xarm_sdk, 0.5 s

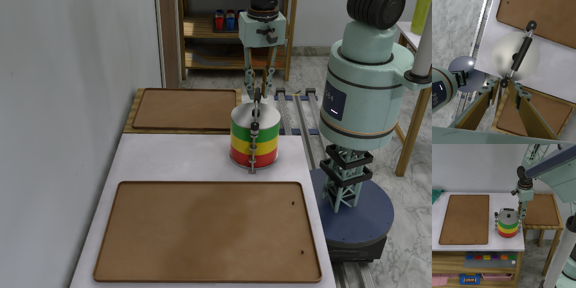R 502 80 192, 0 0 -100, 98 -22 0, 30. Base. Camera 1088 1148 867, -31 -75 -59, -92 38 0
arm.set_servo_cartesian([501.5, 79.6, 192.2, -179.9, 0.1, 77.4])
arm.set_gripper_position(144)
base.move(0.0, 0.0, 0.0)

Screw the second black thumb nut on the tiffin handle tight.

arm.set_servo_cartesian([501.4, 79.6, 192.3, -179.9, 0.1, 97.0])
